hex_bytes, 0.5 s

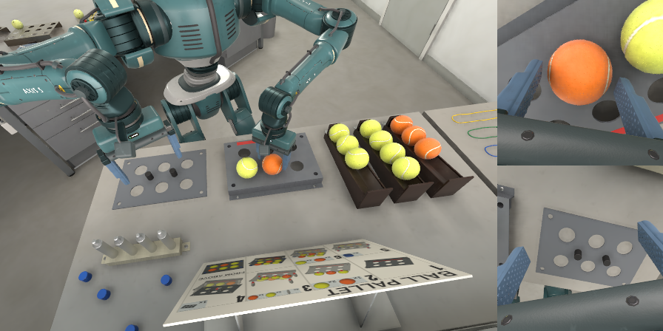R -232 387 316, 0 100 0, -82 0 -57, 110. L 42 551 452, 0 100 0, -84 0 54, 73. Base. Camera 626, -4 79 62, 100 6 0

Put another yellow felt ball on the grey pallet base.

80080080080080080000049C6206117F17FF58144E800800800
